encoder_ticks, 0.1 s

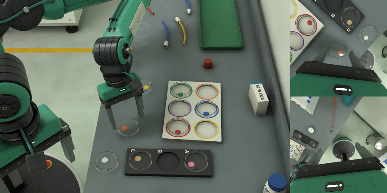R joints 115 12 -92 81 -66 97 -110, 577 24 1125, 0 0 -100, 0 -100 0, 110. L joints 26 83 -34 142 70 -79 42, 392 340 864, 25 -7 -97, -26 -97 0, 74. Torso joints 554. Camera 999 -64 1685, -55 43 -71, 66 75 -6
3357,2185,1002,2964,1293,3154,792,110,2347,2997,1661,3665,2848,1154,2521,74,554

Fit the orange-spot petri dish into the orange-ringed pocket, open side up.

3357,2185,1002,2964,1293,3154,792,110,2340,2999,1656,3663,2840,1163,2520,74,554
